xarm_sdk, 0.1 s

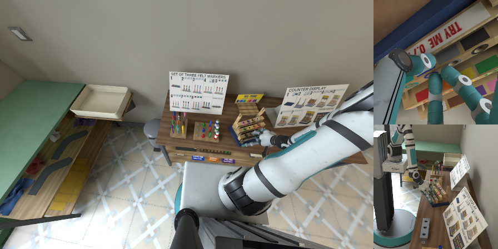R 427 -230 76, 56 21 -80, 73 33 60, 12, tips 0 -14 147, 109 -35 133, 8 11 146, -9 11 147, -113 -37 129. Base. Camera 9 192 844, 51 5 -86, 10 -99 0
arm.set_servo_cartesian([427.4, -229.7, 75.6, 143.3, 1.6, 113.1])
arm.set_gripper_position(66)
arm.move_thumb(0.0, -13.9, 146.6)
arm.move_index(109.2, -35.3, 132.6)
arm.move_middle(8.5, 11.4, 146.4)
arm.move_ring(-8.8, 11.2, 146.7)
arm.move_little(-112.6, -36.5, 129.5)
base.move(0.0, 0.0, 0.0)

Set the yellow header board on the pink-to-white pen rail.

arm.set_servo_cartesian([427.2, -230.3, 81.8, 143.2, 1.6, 113.1])
arm.set_gripper_position(65)
arm.move_thumb(0.0, -14.5, 146.8)
arm.move_index(111.2, -36.3, 130.6)
arm.move_middle(9.1, 11.0, 146.4)
arm.move_little(-112.2, -36.2, 129.5)
